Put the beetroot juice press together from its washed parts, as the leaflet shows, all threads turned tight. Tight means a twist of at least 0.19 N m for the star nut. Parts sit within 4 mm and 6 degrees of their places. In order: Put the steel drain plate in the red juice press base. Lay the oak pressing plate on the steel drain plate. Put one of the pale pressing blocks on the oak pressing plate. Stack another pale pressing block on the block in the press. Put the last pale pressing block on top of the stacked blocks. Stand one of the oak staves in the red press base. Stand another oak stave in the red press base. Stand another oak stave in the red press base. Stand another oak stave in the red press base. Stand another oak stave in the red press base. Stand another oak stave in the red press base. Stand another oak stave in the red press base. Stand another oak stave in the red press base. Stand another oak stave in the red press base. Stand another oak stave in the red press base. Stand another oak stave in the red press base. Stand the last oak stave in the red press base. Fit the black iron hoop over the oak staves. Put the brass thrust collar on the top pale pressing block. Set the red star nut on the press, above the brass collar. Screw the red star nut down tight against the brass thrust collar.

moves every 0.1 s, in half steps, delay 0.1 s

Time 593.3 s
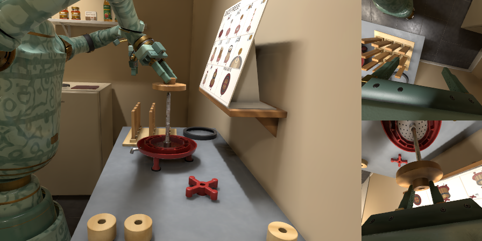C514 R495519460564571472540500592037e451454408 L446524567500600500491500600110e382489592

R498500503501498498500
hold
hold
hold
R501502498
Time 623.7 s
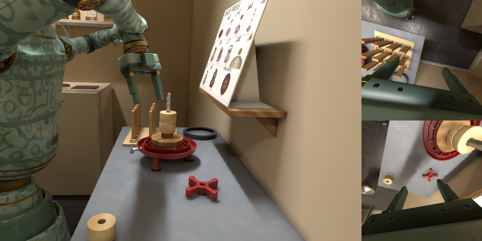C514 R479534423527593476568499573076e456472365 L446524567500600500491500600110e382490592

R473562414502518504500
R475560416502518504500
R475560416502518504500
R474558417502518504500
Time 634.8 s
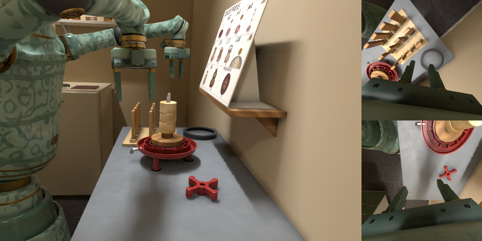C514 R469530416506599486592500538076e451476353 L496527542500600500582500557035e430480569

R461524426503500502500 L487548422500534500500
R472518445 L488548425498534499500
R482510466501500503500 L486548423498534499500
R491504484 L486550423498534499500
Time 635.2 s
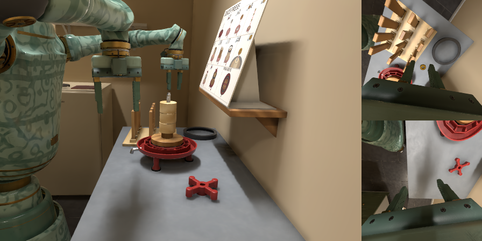C514 R463534404505599489592500538076e442480340 L494538524500600500594500533035e435486566

L486550423500534500500
L487546429500532500500
L489540437498528499500
L491528453498520499500
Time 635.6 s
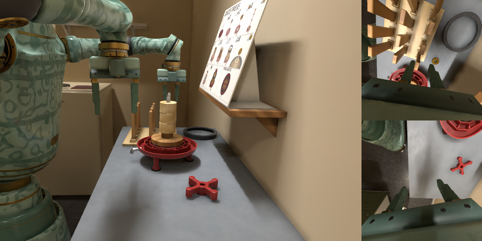C514 R463535403504599488592500538076e442480340 L492548509500600500600500509035e441492560

L493516471500512500500
L496508488500506500500
L498502496
hold
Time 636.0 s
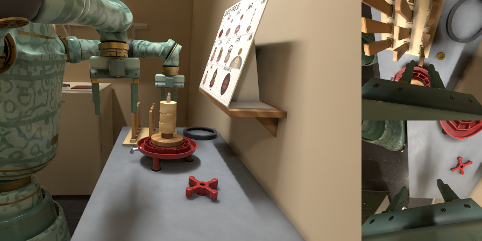C514 R463535403504599488592500538076e442480340 L491551505500600500600500503035e442494558

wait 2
L498506503
L498516506
L498528506
L498532503
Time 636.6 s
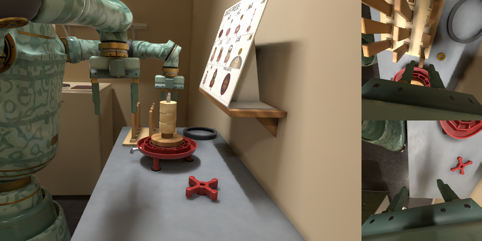C514 R463535403504599488592500538076e442480340 L491553505500600500600500503035e442496558

L497528501
L497520501
L499510502
hold
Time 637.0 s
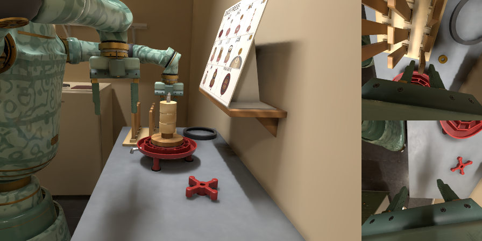C514 R463535403504599488592500538076e442480340 L490559506500600500600500503035e442499559

hold
L498498499500500500465
hold
hold
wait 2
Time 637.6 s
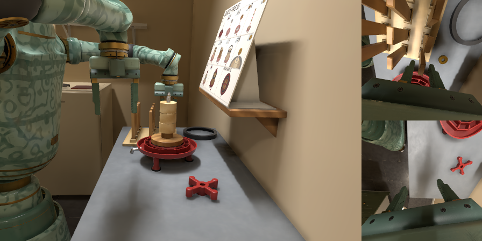C514 R463535403504599488592500538076e442480340 L490559506500600500600500503015e442499559

hold
L500496500
L500486500
L498474499
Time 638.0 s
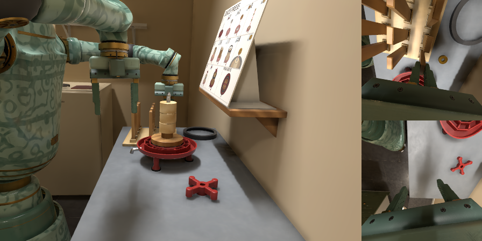C514 R463535403504599488592500538076e442480340 L491558506500600500600500503011e442498559

L491468492500504500500e501476498
L481466482500510500500e502476497
L466470465500520500500e502478494
L451472448499528502500
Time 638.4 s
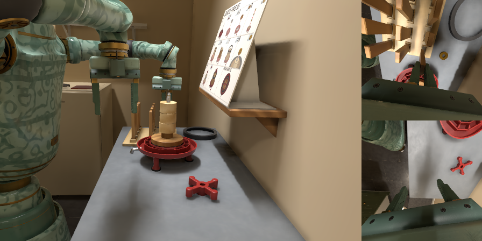C514 R463535403504599488592500538076e442481340 L488552503500600500600500497011e442494559

L442472439500532500500
L439474437500534500500
L441472434499534502500
L442472432499534502500
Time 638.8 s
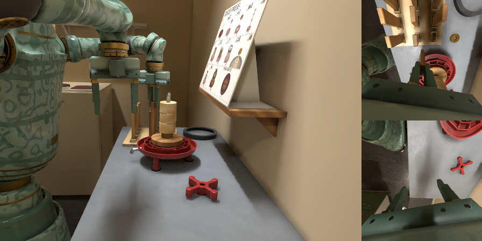C514 R463535403504599488592501538076e442480340 L474545487500600500595500469011e444489553

L446478430500534500500
L451482429500534500500
L465488423499534502500
L477494419499534502500
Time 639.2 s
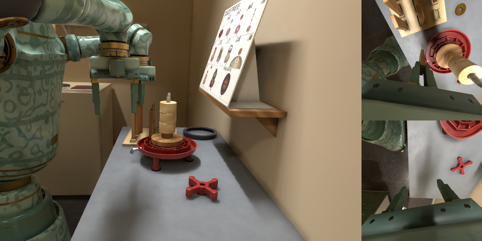C514 R463535403504599488592500538076e442480340 L464541471500600500584500446011e449485542

L490498414500534500500
L505500414498534499500
L520500417498534499500
L535498422498534499500
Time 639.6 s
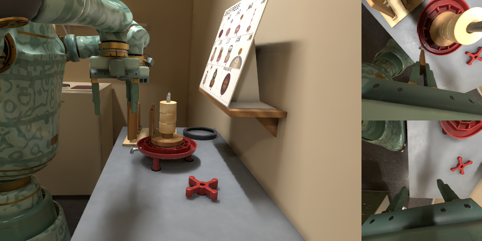C514 R463535403504599488592500538076e442480340 L465541452499600501567501425011e454487523

L547498430498534499500
L558500438498534499500
L568500452498534496500
L572500469498532496500
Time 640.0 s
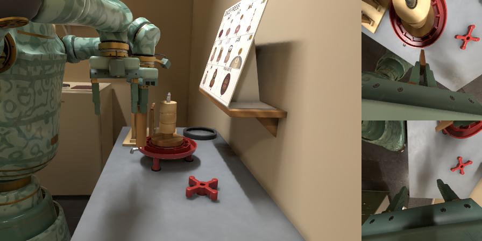C514 R463535403504599488592500538076e442480340 L477541438499600500544501410011e455492506

L566500499499532497500
L561500524499534497500
L551500542498530499500
L540502548499524497500
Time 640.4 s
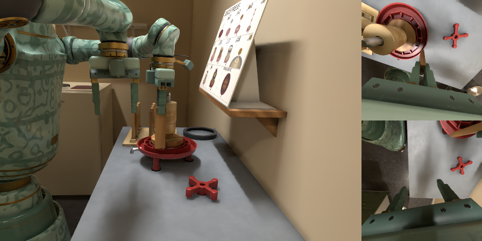C514 R463535403504599488592500538076e442480340 L490541441499600500521500402011e455496503

L524510536499516497500
L509514518500508500500
L503510507
hold
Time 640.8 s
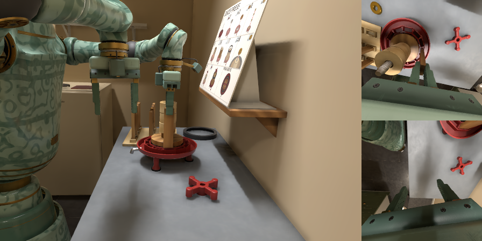C514 R463535403504599488592500538076e442480340 L494544447499600500513500401011e455499507

hold
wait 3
L497496501
hold
hold
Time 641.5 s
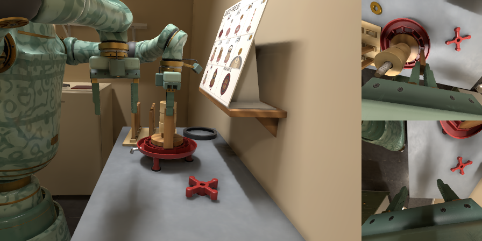C514 R463535403504599488592500538076e442480340 L494544447500600500513500401011e455499507

hold
L502500501
L505502503
L505506503
L501508503
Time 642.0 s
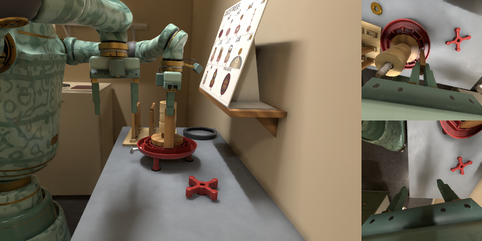C514 R463535403504599488592500538076e442480340 L494544447499600500513500401011e455500506

L499508502
L498510499
L498510499
L499510502
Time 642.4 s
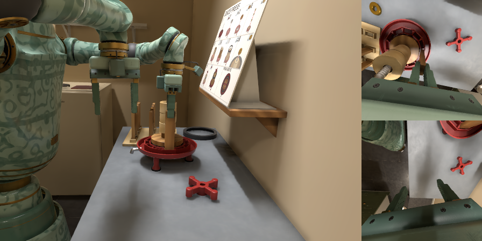C514 R463535403504599488592500538076e442480340 L494547447499600500513500401011e455501507

L499510502
L499510502
L498510499
L498510499
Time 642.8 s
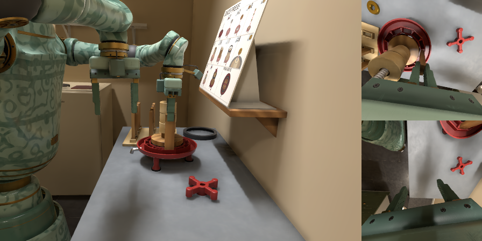C514 R463535403504599488592500538076e442480340 L494549447499600500513500401011e455503507

L500510500
L499510502
L500498500
hold
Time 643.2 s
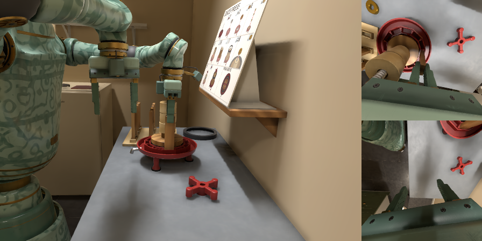C514 R463534403505599488592500538076e442480340 L494550447500600500513500401011e455503507

hold
hold
hold
hold
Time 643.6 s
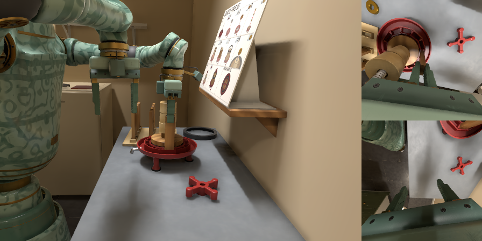C514 R463535403504599488592500538076e442480340 L494550447499600500513500401011e455503507

L499500502500500500521
hold
hold
hold
L498494499
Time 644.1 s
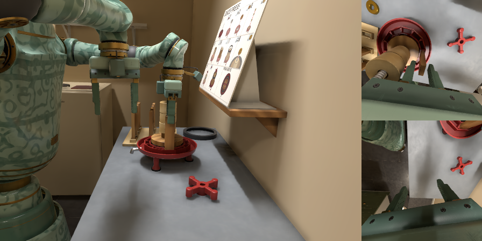C514 R463535403504599488592500538076e442480340 L494550447499600500513500401032e455503507

L498480499
L496468499
L487462501500498500500
L472468503500492500500
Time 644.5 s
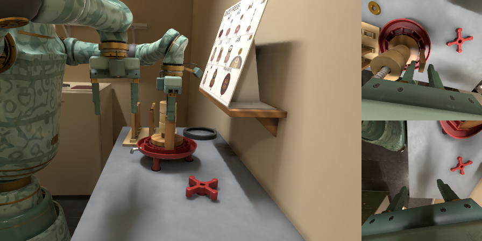C514 R463535403504599488592500538076e442480340 L494545447500600500513500401032e455499507

L446484502500486500500
L420500504500480500500
L403504507500474500500
L400504510501472503500
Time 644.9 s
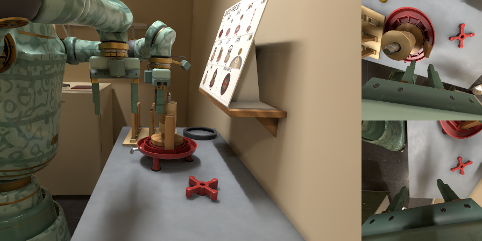C514 R463535403504599488592500538076e442480340 L480543448501600500526500403032e455496516

L405506516501468503500
L418508525501466503500
L441508538501466503500
L464508546501464503500
